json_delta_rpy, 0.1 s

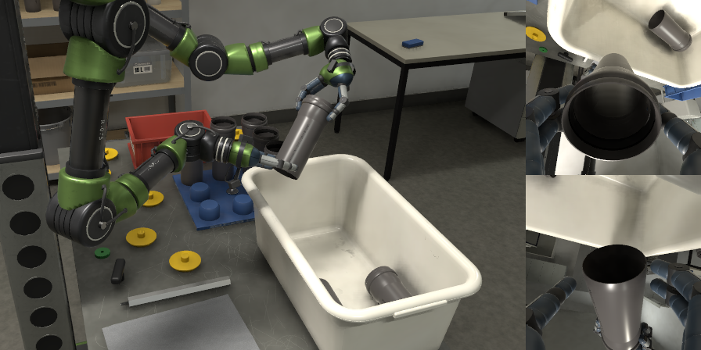R 484 -122 323, 90 10 -43, -24 92 -30, 81, tips 0 -50 145, 12 48 147, -12 48 147. L 605 -58 422, -63 -38 -68, 46 -89 6, 75, tips 0 46 145, 12 -46 147, -12 -46 147. Base. Camera -37 -1298 1038, 32 80 -50, 93 -35 4

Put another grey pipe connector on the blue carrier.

{"right": {"position": {"x": -9.4, "y": -4.5, "z": 6.9}, "rotation": {"roll": 1.7, "pitch": -0.7, "yaw": -1.3}, "grip": 0.85, "index": {"index_x": 0.0, "index_y": 1.4, "index_z": 0.1}, "middle": {"middle_x": 0.0, "middle_y": 1.4, "middle_z": 0.1}}, "left": {"position": {"x": -2.3, "y": 17.5, "z": 0.7}, "rotation": {"roll": 0.5, "pitch": -1.3, "yaw": 1.2}, "grip": 0.48}}
